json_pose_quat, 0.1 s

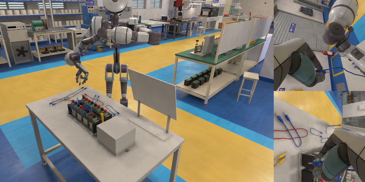R 517 -290 211, 65 -20 -73, 13 98 -15, 17, tips 21 32 154, 23 84 155, 9 54 92. L 500 -255 473, 54 -37 -76, 43 89 -13, 0, tips 22 -42 153, 24 -69 155, 9 -55 79. Base. Camera 2136 180 920, -90 3 -44, 2 100 3
{"right": {"position": [0.517, -0.290, 0.211], "rotation": [0.354, 0.034, 0.930, -0.094], "gripper": 0.017, "thumb": [0.021, 0.032, 0.154], "index": [0.023, 0.084, 0.155], "middle": [0.009, 0.054, 0.092]}, "left": {"position": [0.500, -0.255, 0.473], "rotation": [0.321, 0.189, 0.918, -0.137], "gripper": 0.000, "thumb": [0.022, -0.042, 0.153], "index": [0.024, -0.069, 0.155], "middle": [0.009, -0.055, 0.079]}, "base": [0.000, 0.000, 0.000]}

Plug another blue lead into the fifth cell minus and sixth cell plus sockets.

{"right": {"position": [0.528, -0.292, 0.206]}, "left": {"thumb": [0.024, -0.055, 0.150], "index": [0.026, -0.056, 0.151]}}
